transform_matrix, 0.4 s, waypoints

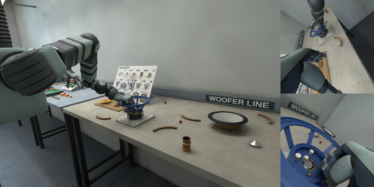R 511 -120 75, 35 -23 -91, 31 -89 34, 0, tips 18 37 68, 14 41 105, 5 36 63, -9 34 55. L 408 322 173, 2 0 -100, -34 94 -1, 81, tips 13 18 100, 17 -93 103, 3 -97 101, -11 -97 98. Base. Camera -45 -718 351, 70 68 -23, 68 -73 -7
right matrix: 0.885 0.312 0.346 0.511 0.402 -0.887 -0.228 -0.120 0.236 0.341 -0.910 0.075; gripper: 0.000; thumb: 0.018 0.037 0.068; index: 0.014 0.041 0.105; middle: 0.005 0.036 0.063; ring: -0.009 0.034 0.055
left matrix: -0.940 -0.342 0.015 0.408 -0.342 0.940 -0.004 0.322 -0.013 -0.009 -1.000 0.173; gripper: 0.081; thumb: 0.013 0.018 0.100; index: 0.017 -0.093 0.103; middle: 0.003 -0.097 0.101; ring: -0.011 -0.097 0.098
base: 0.000 0.000 0.000

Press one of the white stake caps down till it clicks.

right matrix: 0.879 0.346 0.327 0.513 0.422 -0.884 -0.200 -0.121 0.220 0.314 -0.924 0.075; index: 0.015 0.040 0.105; middle: 0.005 0.036 0.062; ring: -0.009 0.033 0.056
left matrix: -0.940 -0.342 0.012 0.412 -0.342 0.940 -0.003 0.320 -0.010 -0.007 -1.000 0.173; thumb: 0.012 0.017 0.100; index: 0.018 -0.097 0.100; middle: 0.003 -0.096 0.101; ring: -0.011 -0.098 0.098
